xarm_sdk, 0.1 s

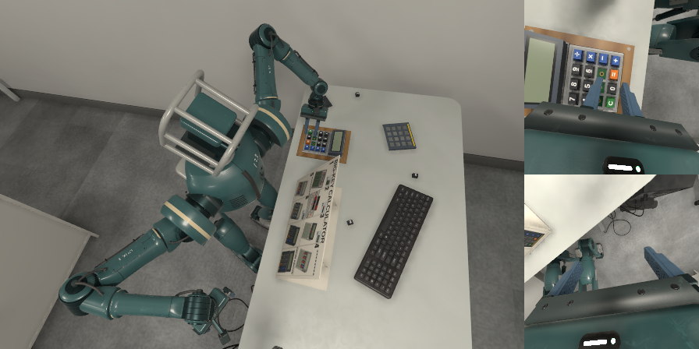R 277 -365 186, 0 0 -100, 0 -100 0, 110. L 105 428 55, 15 -49 -86, -95 -31 0, 32. Base. Camera 489 -236 1134, -36 30 -88, 79 60 -12
right.set_servo_cartesian([276.6, -365.3, 186.2, -180.0, -0.2, 0.0])
right.set_gripper_position(850)
left.set_servo_cartesian([104.5, 428.4, 55.3, 179.8, -30.7, -72.0])
left.set_gripper_position(250)
base.move(0.0, 0.0, 0.0)

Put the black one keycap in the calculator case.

right.set_servo_cartesian([277.1, -364.8, 186.2, -180.0, -0.1, 0.0])
left.set_servo_cartesian([141.8, 434.5, 72.5, 180.0, -29.3, -91.2])
left.set_gripper_position(249)
base.move(-0.1, 0.2, 0.0)
